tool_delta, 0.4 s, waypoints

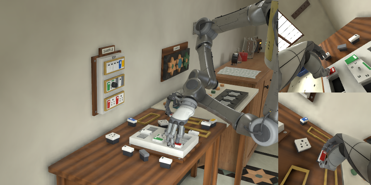R 191 600 1605, -1 100 0, -77 -1 63, 39, tips 14 22 134, 26 77 135, 7 78 135, -11 44 64. L 151 573 1226, -9 99 -14, 49 16 85, 43, tips 14 -23 133, 25 -82 135, 7 -81 135, -11 -43 71. Camera 647, 1 29 96, 100 -2 0

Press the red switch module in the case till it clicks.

R502502493500500500485t502531492i498485496m499485495r500501497 L501496498501499500504t499504502i500500500m500500500r499500499
